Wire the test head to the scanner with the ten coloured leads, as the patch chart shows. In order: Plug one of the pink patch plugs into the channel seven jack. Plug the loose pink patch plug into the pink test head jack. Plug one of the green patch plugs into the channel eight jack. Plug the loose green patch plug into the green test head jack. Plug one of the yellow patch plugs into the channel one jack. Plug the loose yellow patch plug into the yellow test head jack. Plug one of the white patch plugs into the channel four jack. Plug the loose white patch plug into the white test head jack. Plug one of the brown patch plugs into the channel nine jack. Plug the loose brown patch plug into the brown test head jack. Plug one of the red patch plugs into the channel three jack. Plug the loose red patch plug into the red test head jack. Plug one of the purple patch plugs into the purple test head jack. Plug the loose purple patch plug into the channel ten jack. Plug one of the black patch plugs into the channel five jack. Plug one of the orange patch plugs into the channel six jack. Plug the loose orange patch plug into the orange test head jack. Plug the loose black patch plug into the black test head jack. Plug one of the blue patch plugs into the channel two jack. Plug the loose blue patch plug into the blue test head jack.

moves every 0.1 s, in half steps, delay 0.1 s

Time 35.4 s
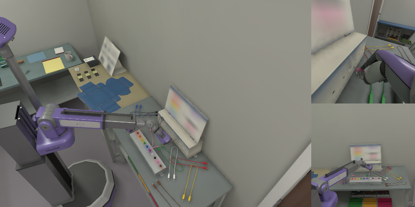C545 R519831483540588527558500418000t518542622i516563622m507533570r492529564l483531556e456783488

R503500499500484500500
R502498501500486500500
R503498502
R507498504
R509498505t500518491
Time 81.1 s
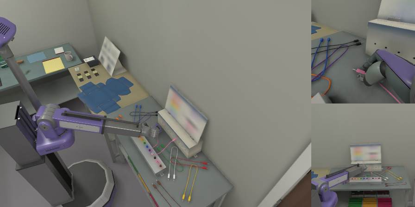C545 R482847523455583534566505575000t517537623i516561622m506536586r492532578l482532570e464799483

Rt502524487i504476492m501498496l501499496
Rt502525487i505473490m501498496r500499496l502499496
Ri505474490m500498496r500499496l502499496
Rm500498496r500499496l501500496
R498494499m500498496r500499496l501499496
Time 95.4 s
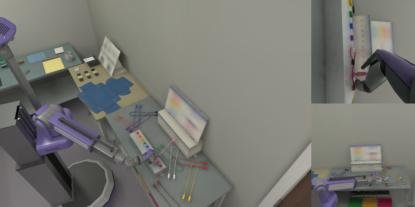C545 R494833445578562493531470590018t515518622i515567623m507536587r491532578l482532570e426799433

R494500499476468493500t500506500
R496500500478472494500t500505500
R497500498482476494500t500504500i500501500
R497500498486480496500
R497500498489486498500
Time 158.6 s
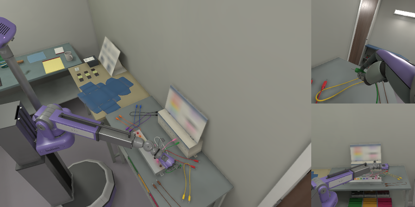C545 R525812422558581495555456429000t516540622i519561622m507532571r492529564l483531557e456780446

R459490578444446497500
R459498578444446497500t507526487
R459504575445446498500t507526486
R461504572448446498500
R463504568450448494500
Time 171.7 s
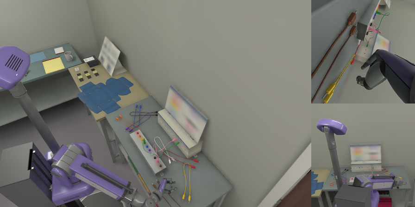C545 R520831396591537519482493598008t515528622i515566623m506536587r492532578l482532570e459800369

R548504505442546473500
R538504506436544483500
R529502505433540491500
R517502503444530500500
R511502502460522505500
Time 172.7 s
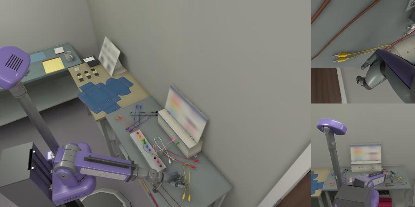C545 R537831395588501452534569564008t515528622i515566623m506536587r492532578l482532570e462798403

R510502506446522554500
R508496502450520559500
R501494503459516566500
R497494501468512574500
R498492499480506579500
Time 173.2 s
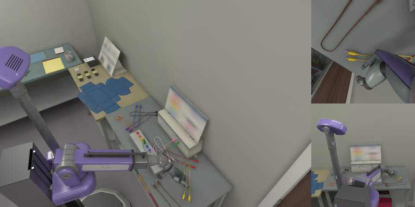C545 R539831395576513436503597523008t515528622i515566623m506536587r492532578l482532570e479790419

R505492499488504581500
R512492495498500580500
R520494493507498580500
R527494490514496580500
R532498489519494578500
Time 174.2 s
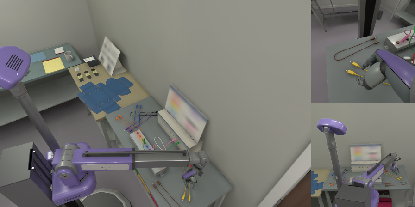C545 R545834393513586451405526520008t515528622i515566623m506536587r492532578l482532570e541781414

R498522487
R495512493
R498504496500500500500
hold
hold
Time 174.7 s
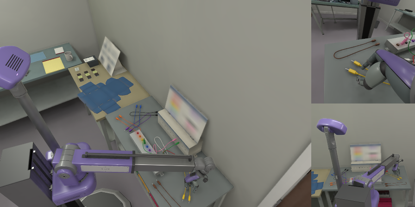C545 R546839391505589456403516521008t515528622i515566623m506536587r492532578l482532570e547787409

R499498497
R497500494
R495504488
R493508480503500499500
R492514474
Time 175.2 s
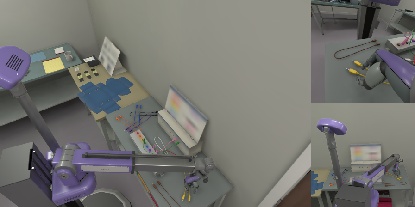C545 R546840390505589456403516521008t515528622i515566623m506536587r492532578l482532570e546787408

R492520474
R491522479
R495520485
R497514494
hold
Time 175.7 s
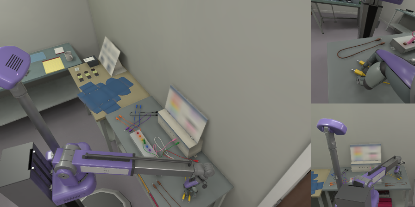C545 R544844385505590457403515521008t515528622i515566623m506536587r492532578l482532570e545791403

R498500499
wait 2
R498500499t500504500i500496500
R498504499t501506500i501495499
R498506499i501495499
R498504499t500505500
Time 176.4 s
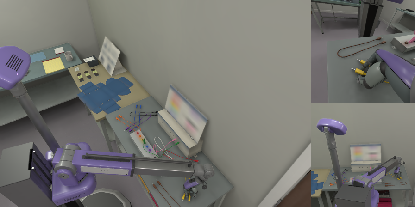C545 R544846384505590457403516521003t515531622i516563622m506536587r492532578l482532570e545793403

Rt500504500i500503501
Rt500504500i499504501
Rt500500499i499503501
Rt500506498i499501500m500500499r500500499
Rt501516493i501490497m501499497r500499496l501500497
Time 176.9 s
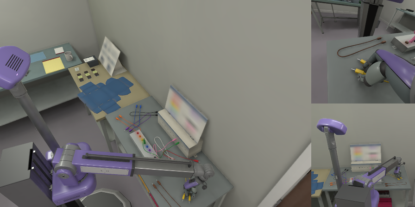C545 R545847384505590457403515521000t515536622i516561622m506536587r492532578l482532570e545793403

Rt503524489i503480493m501498496l502499496
Rt503523489i504477492m501498496r500499496
Rm500498496r500499496l502499496
Rm500498496r500499496l501499496
Rm500498496r500499496l501499496
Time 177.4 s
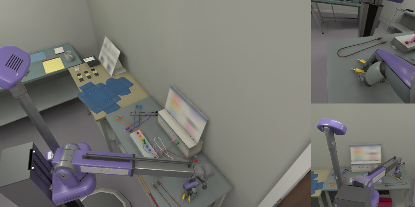C545 R544847384505590457403515521000t515539621i516560622m507535583r492530574l483531566e545793403

R498500499m500499496r500499496l501499496
Rm500499496r500499496l501500497
Rm500499496r500499496
R498494499m500499496r500499496l500501498
R498486499m500499496r500499496
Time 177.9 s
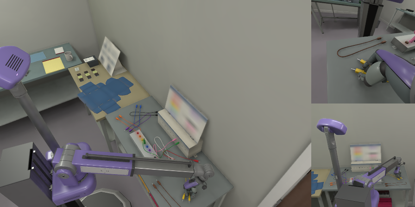C545 R544847384505590457403515521000t515539621i517560622m507533578r492529569l484530560e545793403

R497470501t502519491i503481493m500499496r500500496l500501498
R498450503t501511496i501489497m500499496l500501498
R496430511502502492500t501507497i501493498m500500496r500500497
R492416518507504481500i501492498r499500497
R489406523513510466500m500501497
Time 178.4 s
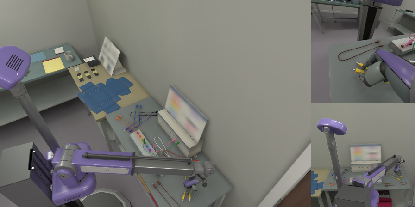C545 R544838386506590457404517521000t515539621i516561622m507532572r492528565l483531556e544785404

R488404525519518451500i501491498
R486408524527528442500t501509497i501489497
R486414524531532439500t502512496i502486496
R487420522534536441500t502515494i502484495
R489424523538540443500t503518492i503482494
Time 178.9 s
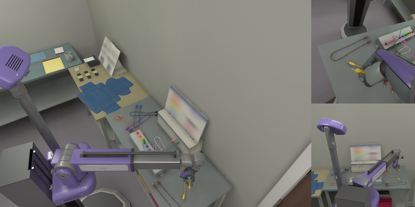C545 R543815392537588469423548543000t515538621i516560622m507533570r492528564l483531556e522758399

R491428520541542445500t503521491i503479493
R491432520544544449500t503523489i504477491
R492434518546546453500
R491436520551548456500t504525489i505473490
R493436519554548459500
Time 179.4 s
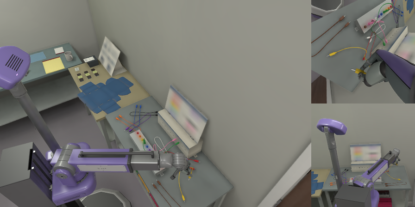C545 R542798398562575477466553578000t514539621i516560622m507533570r492528564l483531556e495746391

R498438520558548464500
R505440519560546468500t507528486i504476490
R515442518561546471500
R524442519563544474500
R528442519567542476500
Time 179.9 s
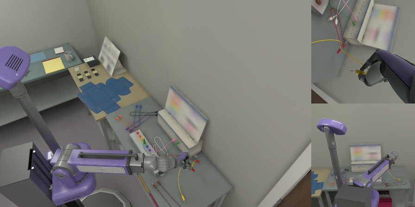C545 R543781404576563481519506598000t513538622i516558622m507533570r492528564l483531556e477747388

R527442518568542479500
R524442519571540481500
R518442520572538484500
R512442519574536485500t508528486
R508442518574534488500
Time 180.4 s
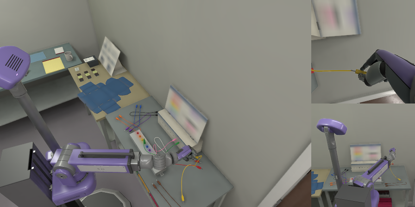C545 R548767408580559488545454576000t513538622i516559622m507533570r492528564l483531556e472750393

R503442518576534489500
R503442518575532490500
R501456514555522493500
R500478507525510496500
hold
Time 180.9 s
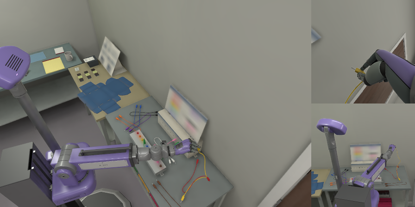C545 R550752414584555502554417515000t517539622i516559622m507533570r492528564l483531556e469749403

R500496500501500498500t503527486
R500496500
hold
hold
hold
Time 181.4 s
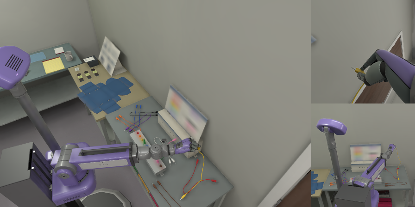C545 R550752414584554503553416512000t516539622i516559622m507533570r492528564l483531556e469749404

hold
hold
hold
hold
R498496499
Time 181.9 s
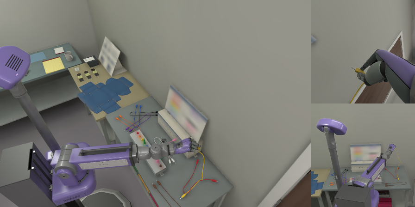C545 R550751414584554503553416512000t516539622i516559622m507533570r492528564l483531556e469749404

Rt502525488i504478491
R498494499t502523489i504479492
R498492499t502522490i504480493
R499488497t502521491i503481494
R499482497t501517493i501484495
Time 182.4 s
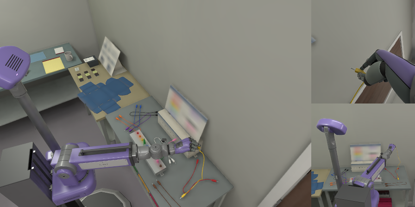C545 R550750414584554503553416512000t515540622i520560622m507533570r492528564l483531556e469749404

R498462499507506495500t503509497i497489497
R496442500516510488500t504507498i500491498
R494426499523516484500
R492420498531522479500t502509497i501492498
R487420499538526478500t500512496i501491498
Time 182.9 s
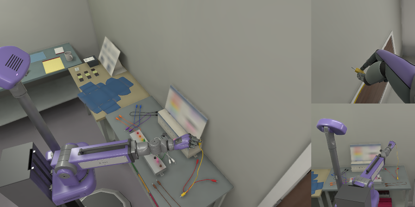C545 R550738414588547502547412498000t517538623i516560622m507533570r492528564l483531556e468744406

R484422500542526480500t500514495i501489497
R484428500545526482500t501516493i502487496
R484428500547528483500t501517492i502485495
R485428498547528486500t502518492i503482494
R487428499547526490500t501518492i503481494
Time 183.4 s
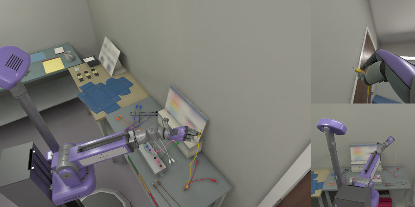C545 R546719413594532496527415455000t516539622i516561622m507533570r492528564l483531556e467735418

R489430498543522493500
R491432499541520494500
R491438499535516495500
R492444498527514497500
R493452496520510498500
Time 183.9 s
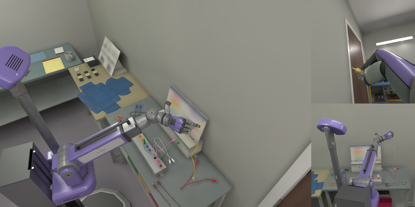C545 R544702413595530490513436425000t516539622i516561622m507533570r492528564l483531556e469718429

R495462497514506496500t501515494i503484495
R497474498509504496500t500509497i502490498
R497482498t500507498i501492498
hold
Rr500501499l501500501
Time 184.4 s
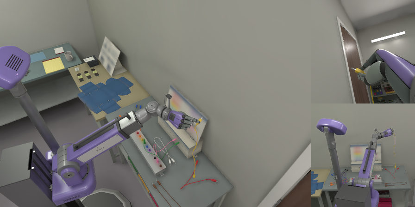C545 R543695413595529489508443419000t515538623i516560622m507533570r492528564l483531556e471710432

Rt501510496
hold
hold
hold
hold
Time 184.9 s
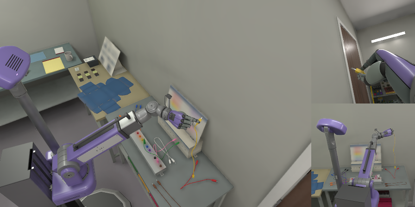C545 R543695413595529489508442419000t515538623i516560622m507533570r492529564l483531556e470709432

hold
hold
hold
hold
R498500496502500501500
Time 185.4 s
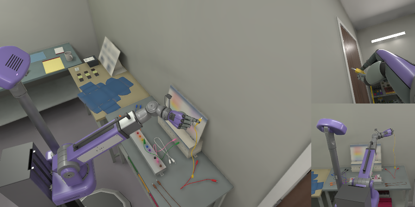C545 R543695413595529489508442419000t515538623i516560622m507533570r492529564l483531556e470710432

R496506500t501514495i502489497m500500501l501500502
R491516504502498501500t501516494i502486496
R484528512501498503500t501518493i502484495l501500501
R477540516501496505500i503484495m500500499
R471550522505496507500t502517494
